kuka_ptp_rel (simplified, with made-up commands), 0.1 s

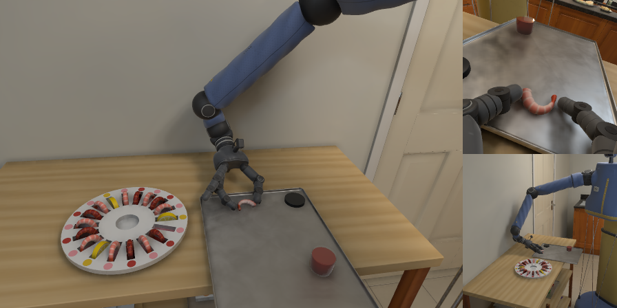R joints 75 35 -126 66 -69 67 53, 602 -269 27, -67 61 -42, 61 78 16, 94, tips 0 -36 175, 15 124 157, -15 37 178. Torso joints 948. Base. Camera 343 381 567, 37 -79 -49, -89 -45 3

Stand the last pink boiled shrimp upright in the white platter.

GRIP(92.8)
SET_thumb({thumb_x 0.0, thumb_y 2.6, thumb_z 0.5})
SET_middle({middle_x 0.0, middle_y 1.1, middle_z 0.0})
